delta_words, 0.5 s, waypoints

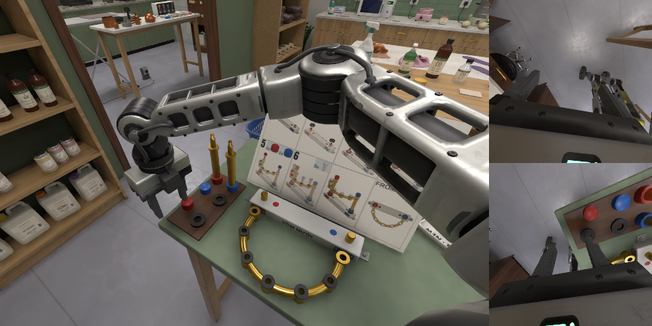R -163 396 314, 0 100 0, 67 0 74, 54. L -537 195 17, 0 100 0, 92 0 39, 110. Base. Head -23 41. Camera 1345, 0 66 75, 100 0 0

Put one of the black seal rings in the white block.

R right 1 L away 1 B500500448 E501500
